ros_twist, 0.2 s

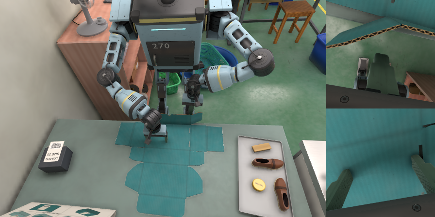R 523 -58 355, 0 0 -100, 0 -100 0, 90. L 347 121 373, 21 -8 -97, 0 -100 9, 0. Base. Camera 1006 110 1280, -60 -13 -79, -10 99 -9

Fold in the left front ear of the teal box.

right_twist: {linear: {x: 0.000, y: 0.000, z: 0.000}, angular: {x: 0.00, y: 0.00, z: 0.00}}
right_gripper: {position: 0.090}
left_twist: {linear: {x: 0.077, y: 0.098, z: -0.016}, angular: {x: 0.00, y: -0.01, z: -0.04}}
left_gripper: {position: 0.000}
cmd_vel: {linear: {x: 0.000, y: 0.000}, angular: {z: 0.00}}
